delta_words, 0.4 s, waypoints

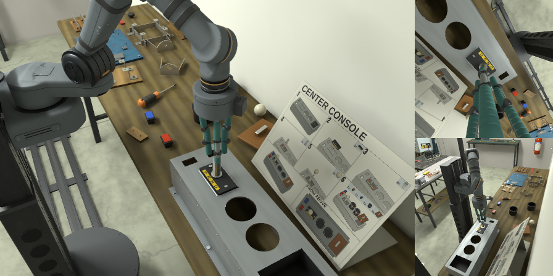R 19 641 689, 3 100 0, -84 2 -55, 30. Base. Camera 831, 0 65 76, 100 1 0

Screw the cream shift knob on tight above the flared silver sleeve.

R right 13 up 5 away 32 ccw 25 tipright 1 open 30 B500500500
